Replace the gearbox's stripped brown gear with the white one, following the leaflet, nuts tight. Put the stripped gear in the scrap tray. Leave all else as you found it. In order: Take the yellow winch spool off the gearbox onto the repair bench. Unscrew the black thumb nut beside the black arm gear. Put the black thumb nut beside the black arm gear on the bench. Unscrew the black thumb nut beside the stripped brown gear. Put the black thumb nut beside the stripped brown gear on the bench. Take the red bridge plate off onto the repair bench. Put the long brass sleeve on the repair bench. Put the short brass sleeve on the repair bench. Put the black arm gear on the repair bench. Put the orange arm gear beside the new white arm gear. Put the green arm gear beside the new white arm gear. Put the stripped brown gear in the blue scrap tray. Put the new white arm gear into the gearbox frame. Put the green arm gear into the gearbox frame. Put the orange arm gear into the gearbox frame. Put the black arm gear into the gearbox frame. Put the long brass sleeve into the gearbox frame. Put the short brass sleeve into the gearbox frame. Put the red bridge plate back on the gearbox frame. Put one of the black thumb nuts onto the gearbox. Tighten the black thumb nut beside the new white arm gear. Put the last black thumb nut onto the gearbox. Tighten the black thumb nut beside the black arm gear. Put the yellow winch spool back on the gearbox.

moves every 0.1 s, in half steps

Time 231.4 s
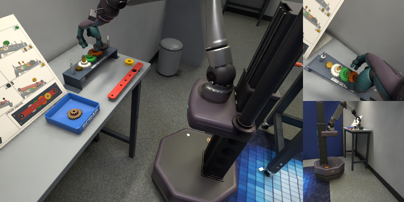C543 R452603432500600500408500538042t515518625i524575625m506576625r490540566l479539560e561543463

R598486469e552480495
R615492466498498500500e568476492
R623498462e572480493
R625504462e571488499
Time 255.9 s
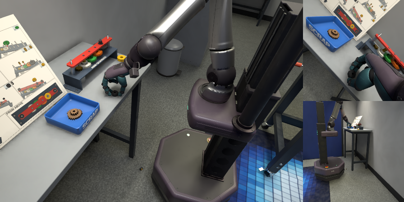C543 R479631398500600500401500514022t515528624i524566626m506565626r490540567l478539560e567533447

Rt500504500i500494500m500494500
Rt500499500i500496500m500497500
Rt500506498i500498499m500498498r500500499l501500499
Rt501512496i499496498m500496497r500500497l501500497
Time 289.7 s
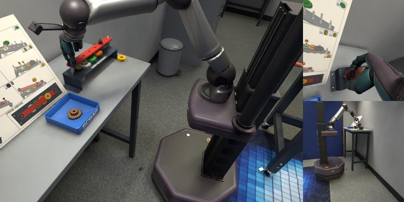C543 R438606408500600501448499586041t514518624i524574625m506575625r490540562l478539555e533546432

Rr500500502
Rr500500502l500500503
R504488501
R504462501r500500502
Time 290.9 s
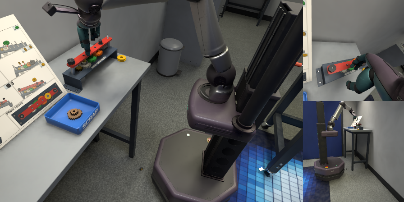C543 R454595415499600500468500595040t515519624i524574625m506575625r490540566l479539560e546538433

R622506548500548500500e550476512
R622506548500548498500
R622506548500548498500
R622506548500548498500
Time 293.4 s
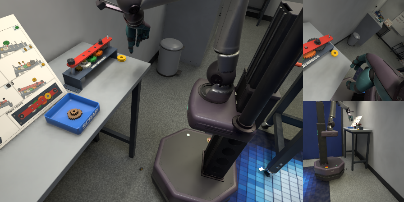C543 R493597430500600501522499598040t515519624i524574625m506575625r490540566l479539560e576527427

E541507
hold
hold
hold
hold
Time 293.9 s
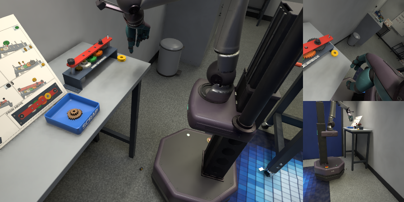C543 R493597430500600501522499598040t515519624i524574625m506575625r490540566l479539560e576527427

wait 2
E497500
E482497
E456492
E425487
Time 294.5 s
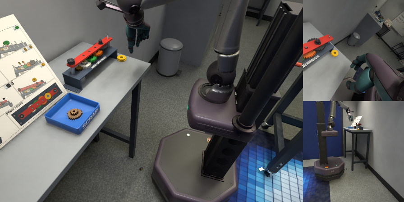C543 R493597430500600501522499598040t515519624i524574625m506575625r490540566l479539560e576527427

E395482
E370478
E353474
E344473
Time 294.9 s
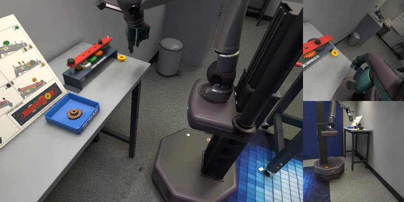C543 R493597430500600501522499598040t515519624i524574625m506575625r490540566l479539560e576527427

E346473
E356475
E376479
E403483
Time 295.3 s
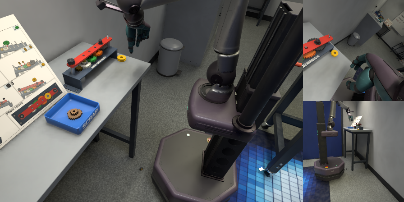C543 R493597430500600501522499598040t515519624i524574625m506575625r490540566l479539560e576527427

E436489
hold
hold
hold
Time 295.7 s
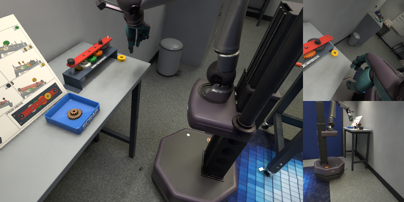C543 R493597430500600501522499598040t515519624i524574625m506575625r490540566l479539560e576527427

hold
hold
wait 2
B496500500
B484500500
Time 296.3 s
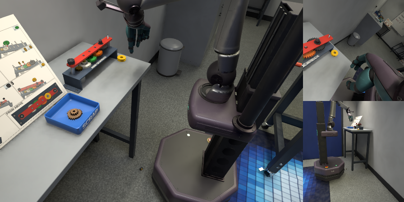C543 R494598430500600501522499598040t515519624i524574625m506575625r490540566l479539560e577527427

B469500500
B455500501
B448500501
B447500501
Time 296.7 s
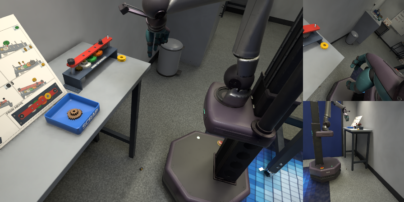C543 R514597424500600501522499598040t515519624i524574625m506575625r490540566l479539560e594527422

B452500500
B463500500
B478500500
hold
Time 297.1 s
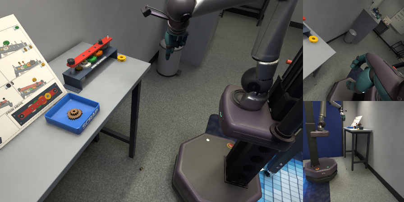C543 R528597423500600500522500598040t515519624i524574625m506575625r490540566l479539560e609527419

hold
hold
hold
hold
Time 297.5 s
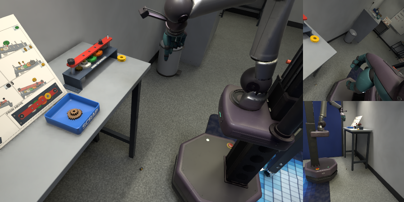C543 R526597422500600500522500598040t515519624i524574625m506575625r490540566l479539560e607527420

hold
hold
hold
hold
Rt500498501i499503501m500497499
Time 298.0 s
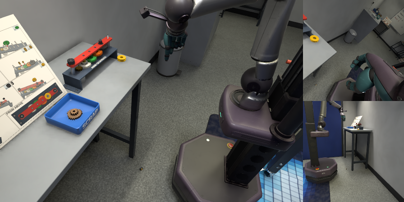C543 R527597422500600500522500598040t515519624i524574625m506575625r490540566l479539560e608527420

Rt500490502i497513502m499484490
Rt500479501i495523501m499474474
Rt500474499i494526498m500473459
Rt500479497i494518496m500485462
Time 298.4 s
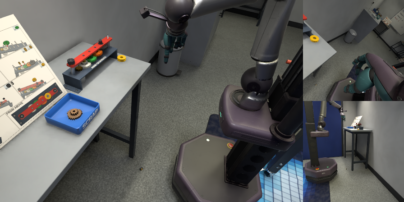C543 R527597422500600500522500598058t515500626i520596627m505549599r490540566l479539560e608527420

Ri496509497
Rm501499490
Ri499503499m501500496
hold
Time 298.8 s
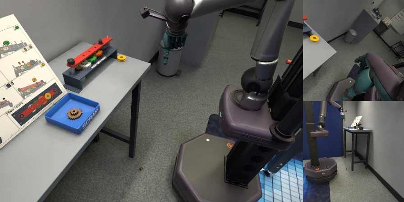C543 R527597422500600500522500598070t515488623i516604624m506543575r490540566l479539560e608527420

hold
hold
R531518483t500506501i500497501
R557538470t500516501i500489501
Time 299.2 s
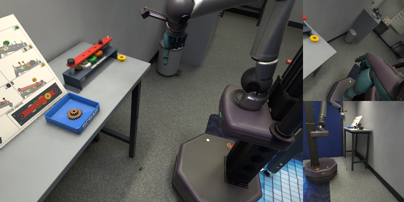C543 R528598421500600500522500598070t515489623i515605624m506544574r490540566l479539560e608527419

R577564459i500489501
R580588461500502500500t500512500i500487500
R563612470500510500500t500512500i500488500
R543628481500516500500t500514500i500487500
